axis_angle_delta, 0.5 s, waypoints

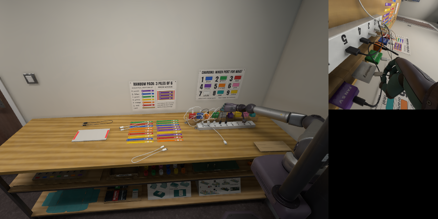R 760 83 131, 90 6 -43, -6 100 1, 0, tips 18 43 104, 19 56 106, 7 45 63, -10 42 56, -22 42 51. Base. Camera -382 621 823, 85 -1 -52, -1 -100 0

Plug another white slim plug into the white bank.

position: 0.3 -0.2 -2.0; rotation: -0.74 0.57 0.35 0.5; thumb: 0.3 1.4 -0.9; index: 0.3 -1.4 -0.9; middle: 0.0 0.0 0.0; ring: 0.0 0.0 0.0; little: 0.0 0.0 0.0
